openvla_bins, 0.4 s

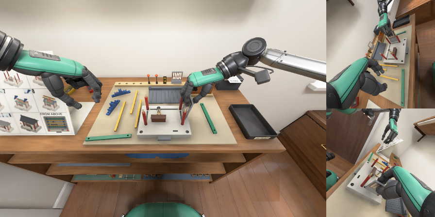R 98 -23 403, -24 71 66, -97 -18 -16, 1, tips 15 39 124, 24 55 126, 7 56 125, -11 43 56, -22 42 51. L -211 -21 298, -1 68 73, -76 48 -44, 30, tips 15 -25 125, 24 -69 126, 6 -69 125, -10 -40 66, -21 -39 60. Base. Head 0 33. Camera 391, 0 -68 -73

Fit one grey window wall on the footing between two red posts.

123 132 130 125 127 134 0 129 128 128 128 128 128 128 128 128 128 128 128 128 128 128 128 128 128 128 128 128 79 128 128 128 128 128 128 128 128 128 128 128 128 128 128 128 128 128 128 128 128
